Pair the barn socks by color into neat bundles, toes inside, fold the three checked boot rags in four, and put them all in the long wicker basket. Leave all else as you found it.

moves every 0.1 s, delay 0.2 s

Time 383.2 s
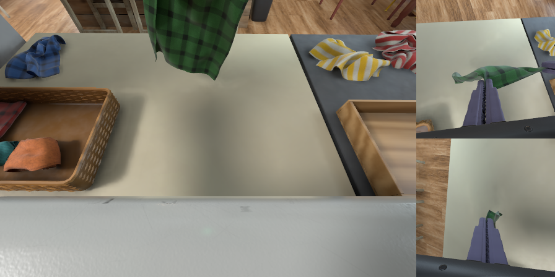C560 R514523343500593538500538407002e577473278 L473523343542584534591461484003e391494275 E500560

hold
hold
R500500500
hold
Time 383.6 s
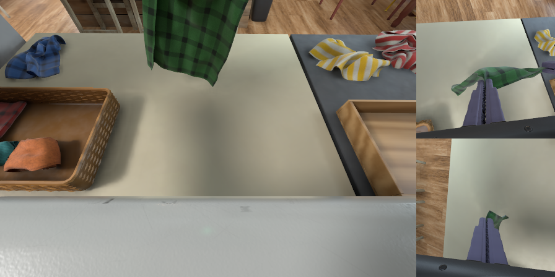C560 R515523343500593538500538407002e577473278 L473523343542584534591461484003e391494275 E500560

hold
hold
hold
hold
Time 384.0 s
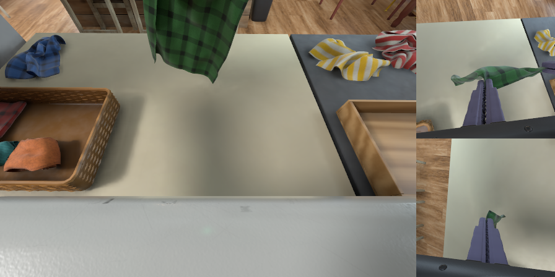C560 R515523343500593538500538407002e577473278 L473523343542584534591461484003e391494275 E500560

hold
hold
hold
hold
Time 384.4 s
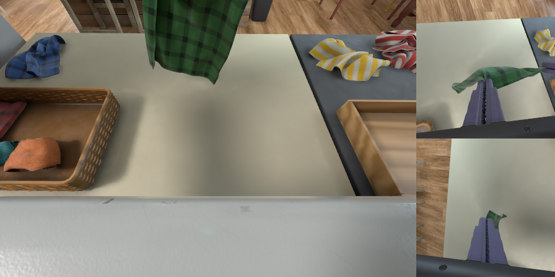C560 R515523343500593538500538407002e577473278 L473523343542584534591461484003e391494275 E500560

hold
hold
hold
hold
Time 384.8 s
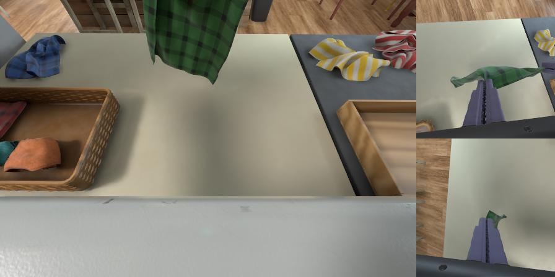C560 R514523343500593538500538407002e577473278 L473523343542584534591461484003e391494275 E500560

R496500506e492499501 L496501506e500498499
R491499513 L491502513
R487499520501500500500 L486503520
R484500524 L483504524
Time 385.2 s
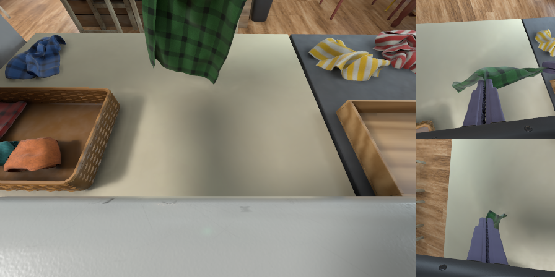C560 R513523346500593537500537407002e574473279 L471523346542584534591461484003e391494275 E500560

R482499527 L482504527
R481499528502500500500 L481504528
R482499528 L481504527
R484498526502500500500 L482503525
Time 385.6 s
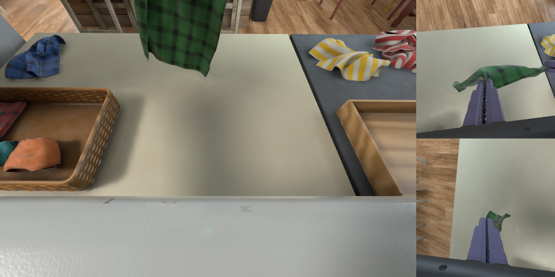C560 R505523357500592538500538408002e562477285 L463525357542584534591461484003e393497279 E500560

R487498521 L486502521
R490499516502500500500 L489503515
R495499509 L494501508
R500500503 L498501503
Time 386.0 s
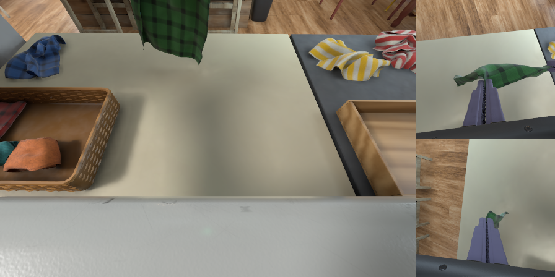C560 R499522366500592540500540408002e549482287 L457527366542584534591461484003e396499282 E500560

R503505499 L501506499e497499497
R504511497 L502512497
R505517495 L503517496
R506521494 L504522495
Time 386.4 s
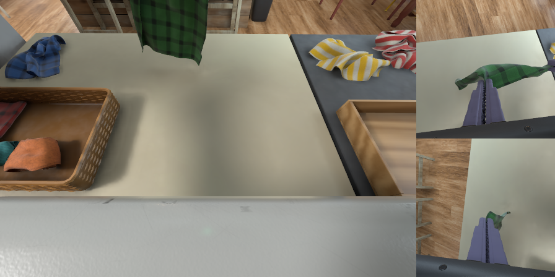C560 R499525366500591541500541409002e551482288 L457529366542584534591461484003e395499282 E500560

R507523492 L505524494
R507525490 L506524493
R509525486e521496497 L507524489
R511525482 L509523484
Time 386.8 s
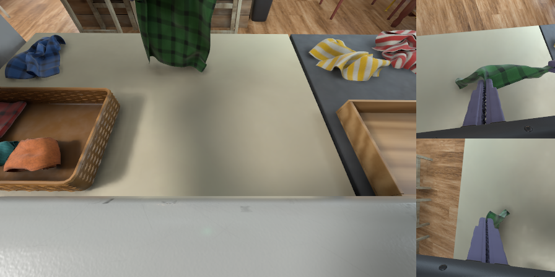C560 R501535363500591541500541409002e559482289 L460539364542584534591461484003e392503281 E500560

R512525477 L511523479e489504491
R513527475 L512525477e489504491
R513527473 L513525476e490505492
R513527473 L513525475
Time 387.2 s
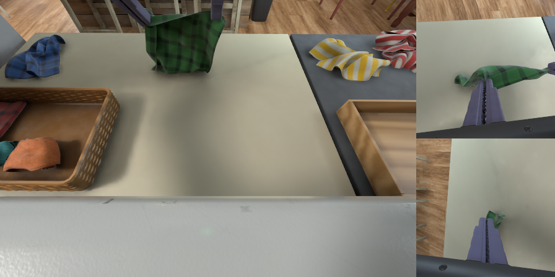C560 R506546354500591541500541409002e570480286 L464549356542584534591461484003e387506277 E500560

R513527473500501500500 L513524475
R513526474502500500500 L512524476
R513526474502500500500 L512524476
R513526474502500500500 L512524475
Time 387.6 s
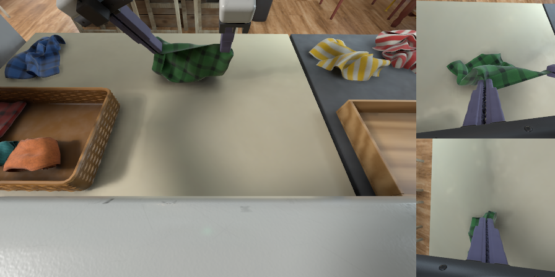C560 R512558342500590543500543410002e579479284 L470560345542584534591461484003e384508275 E500560

R512526474502500499500 L512524475
R511524474502500499500 L511522476e497503498
R509522473502500500500 L508520475497500501500e500499500
R506521473502500500500 L506518474494499502500
